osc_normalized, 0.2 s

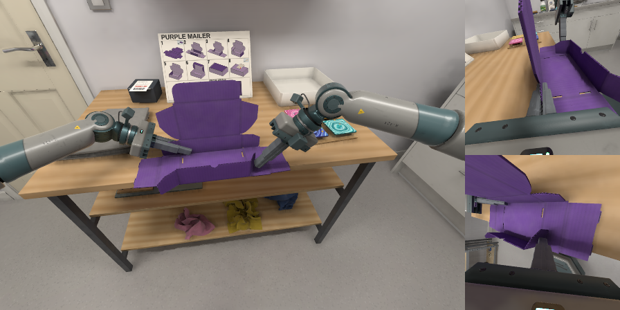R 553 -162 35, 11 57 -81, 0 -82 -58, 0. L 665 58 19, -1 -89 -45, -100 1 -1, 3. Base. Camera 136 -14 463, 73 -11 -67, -16 -99 0

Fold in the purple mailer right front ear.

[0.023, 0.159, -0.008, -0.005, 0.111, 0.064, 1.00, 0.002, 0.001, -0.002, 0.000, 0.000, 0.000, 1.00, 0.000, 0.000, 0.000]
